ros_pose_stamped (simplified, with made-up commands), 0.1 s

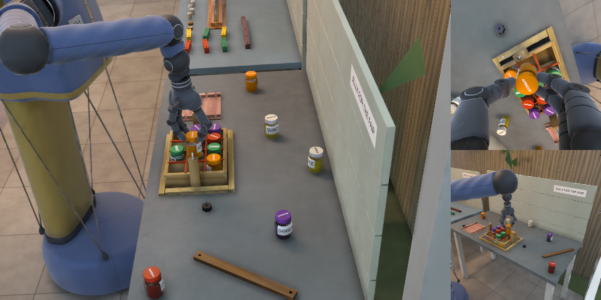R 646 -314 182, 7 4 -100, -97 25 -6, 36, tips 0 -29 176, 15 29 178, -15 29 178. Base. Camera 1214 -1734 1185, -25 78 -58, 96 27 -6
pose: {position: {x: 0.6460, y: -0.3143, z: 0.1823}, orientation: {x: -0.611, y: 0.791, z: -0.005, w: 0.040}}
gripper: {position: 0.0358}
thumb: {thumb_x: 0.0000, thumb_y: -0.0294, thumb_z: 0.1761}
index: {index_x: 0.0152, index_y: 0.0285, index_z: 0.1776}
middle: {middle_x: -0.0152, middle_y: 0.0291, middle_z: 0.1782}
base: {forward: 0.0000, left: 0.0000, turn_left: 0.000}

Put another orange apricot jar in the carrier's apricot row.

pose: {position: {x: 0.6456, y: -0.3137, z: 0.1627}, orientation: {x: -0.610, y: 0.791, z: -0.005, w: 0.040}}
gripper: {position: 0.0212}
thumb: {thumb_x: 0.0000, thumb_y: -0.0175, thumb_z: 0.1728}
index: {index_x: 0.0152, index_y: 0.0191, index_z: 0.1751}
middle: {middle_x: -0.0152, middle_y: 0.0187, middle_z: 0.1755}
base: {forward: -0.0001, left: 0.0001, turn_left: 0.000}
